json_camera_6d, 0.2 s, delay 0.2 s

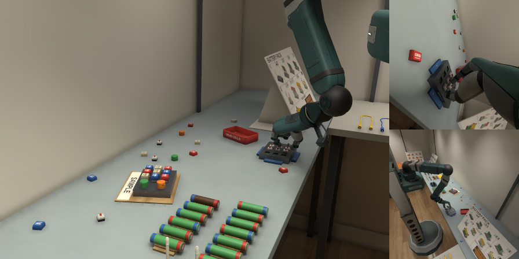R 269 46 1090, 18 61 77, -91 -20 37, 13, tips 15 27 125, 15 67 125, 7 43 73. Base. Camera 426, 1 -95 -31
{"arm": {"position": [0.269, 0.046, 1.090], "rotation": [-0.384, 0.764, -0.519, -0.906, -0.204, 0.370], "gripper": 0.013, "thumb": [0.015, 0.027, 0.125], "index": [0.015, 0.067, 0.125], "middle": [0.007, 0.043, 0.073]}, "base": [0.000, 0.000, 0.000]}

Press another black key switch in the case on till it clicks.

{"arm": {"position": [0.265, 0.033, 1.094], "rotation": [-0.633, 0.547, -0.548, -0.766, -0.341, 0.544], "gripper": 0.013, "thumb": [0.015, 0.027, 0.125], "index": [0.015, 0.067, 0.126], "middle": [0.007, 0.043, 0.073]}, "base": [0.000, 0.000, 0.000]}
